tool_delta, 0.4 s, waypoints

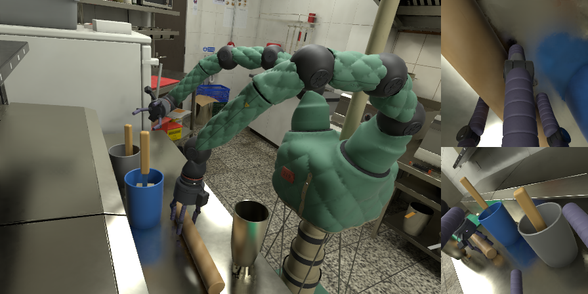R -257 363 1038, -22 -1 -97, -97 0 22, 102. L -60 558 656, -12 99 -6, -90 -14 -41, 61. Camera 579, 4 41 91, 99 -10 0

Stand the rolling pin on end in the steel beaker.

R500500500500500500500 L520500418502486498490
